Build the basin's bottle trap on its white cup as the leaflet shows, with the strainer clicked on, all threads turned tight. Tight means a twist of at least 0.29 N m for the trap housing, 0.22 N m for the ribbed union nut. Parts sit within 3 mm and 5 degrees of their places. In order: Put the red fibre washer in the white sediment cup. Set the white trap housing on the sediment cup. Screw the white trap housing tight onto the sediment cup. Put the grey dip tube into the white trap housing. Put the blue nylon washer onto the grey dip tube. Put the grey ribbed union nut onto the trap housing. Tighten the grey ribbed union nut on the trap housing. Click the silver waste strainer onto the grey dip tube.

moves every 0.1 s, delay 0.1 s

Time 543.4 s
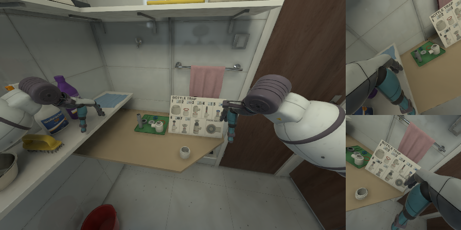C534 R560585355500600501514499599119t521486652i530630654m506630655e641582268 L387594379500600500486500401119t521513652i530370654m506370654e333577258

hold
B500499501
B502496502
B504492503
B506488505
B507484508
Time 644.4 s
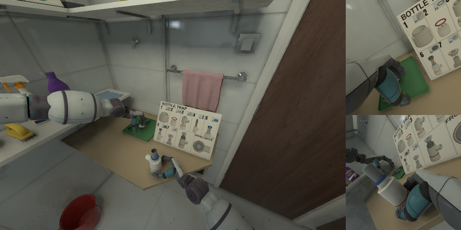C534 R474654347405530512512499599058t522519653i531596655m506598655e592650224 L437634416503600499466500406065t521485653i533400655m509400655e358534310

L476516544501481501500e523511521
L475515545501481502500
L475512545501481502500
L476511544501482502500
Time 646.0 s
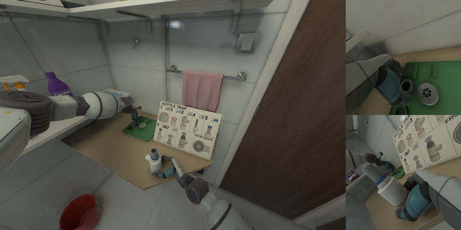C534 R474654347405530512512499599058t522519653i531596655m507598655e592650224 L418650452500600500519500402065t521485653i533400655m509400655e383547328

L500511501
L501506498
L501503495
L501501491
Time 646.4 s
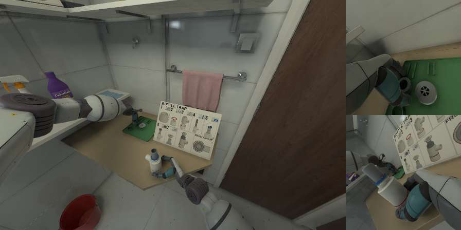C534 R474654347405530512512499599058t522519653i531596655m507598655e592650224 L418653451500600501519501402065t521485653i533400655m509400655e383549328

L503501487
L504500484e490492495
L503501484
L502501488
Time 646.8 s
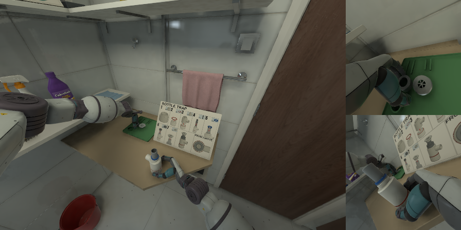C534 R474654347405530512512499599058t522519653i531596655m507598655e592650224 L419653446500600501519502402065t521485653i533399655m509400655e380547326

L501502492
L501500497
L501500499
hold
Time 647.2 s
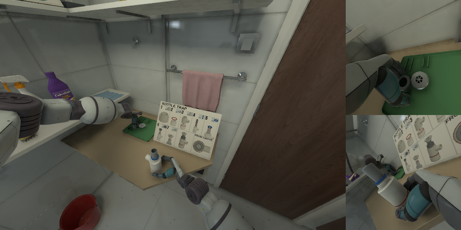C534 R474654347405530512512499599058t522519653i531596655m507598655e592650224 L419653443500600501519501402065t521485653i533399655m509400655e377546324

hold
L499504505
L499507509
L500507507
hold
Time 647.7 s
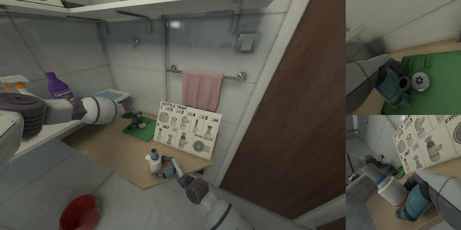C534 R474654347405530512512499599058t522519653i531596655m507598655e592650224 L419654445500600501519501402065t521485653i533399655m509400655e379547326

Lm500499500
hold
Lt500498500i500502500m500502500
Lt500495500i500505500m500505500
hold
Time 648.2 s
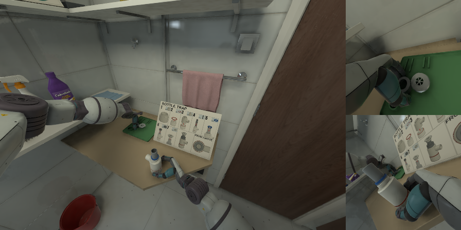C534 R474654347405530512512499599058t522519653i531596655m507598655e592650224 L419655446500600501519501402065t521485653i533400655m509400654e379547326

Li500505500m500505500
Lt500495500i500505500m500505500
Li500505500m500505500
Lt500495500i500505500m500505500
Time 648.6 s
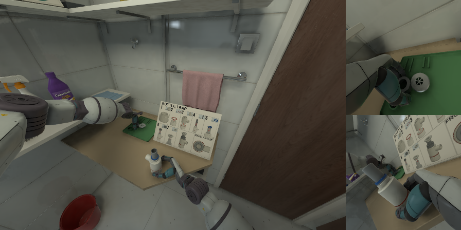C534 R474654347405530512512499599058t522519653i531596655m507598655e592650224 L419655445500600500519500402056t521483654i533406655m509407654e379547326

Lt500495500i500505500m500505500
Lt500494500i500505500m500505500
Lt500499500i500505500m500501500
Lt501495499i500501499m500501499
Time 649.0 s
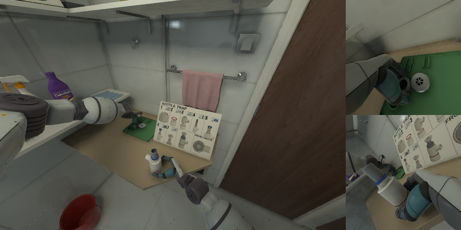C534 R474654347405530512512499599058t522519653i531596655m507598655e592650224 L419655446500600500519500402048t521481654i534413655m509413655e379547326

Lt501487498i500503499m500504498
Lt502480497i499506499m500507498
Lt501480497i499508499m500508498
Li499510498m499509498
Lt501481497m499510498
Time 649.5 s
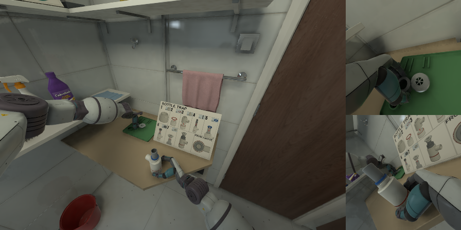C534 R474654347405530512512499599058t522519653i531596655m507598655e592650224 L419655446500600501519501402045t521478653i534412655m509413654e379547326

hold
Lm500509497
hold
L500501500
L500496500
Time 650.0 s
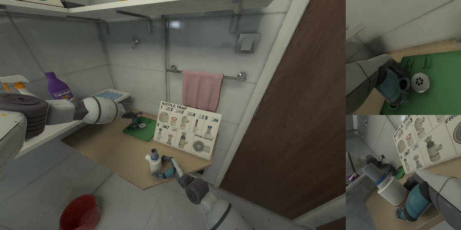C534 R474654347405530512512499599058t522519653i531596655m507598655e592650224 L419655445500600501519501402045t521478653i534413655m509413654e379547326

R500502501 L502490498500500500500
L509483486500497500500e491485495
R500503500 L516481471500494500500e485481491
R500504500 L522481461499492500500e482484488
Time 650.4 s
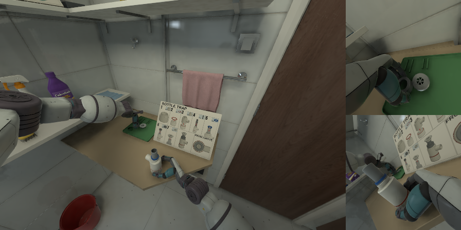C534 R474654347405530512512499599058t522518653i531596655m507597655e592650224 L422650441500600501522501402045t521478653i534413654m509413654e377545325

L525485456499492500500e484487489
L526485455499491500500e487487490
L525484455499491500500e490488492
L526481456498491500500e493488494
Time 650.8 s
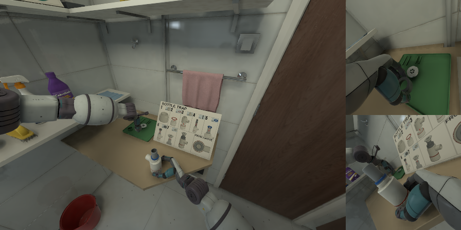C534 R474654347405530512512499599058t523519653i531596655m507597655e592649224 L433641421500600502536502407045t521478653i534413654m509413654e369537319

L525482455498491500500e494489495
L525479456498491500500e497489497
L525479457498491500500e501489500
L525476458499491500500e504488502
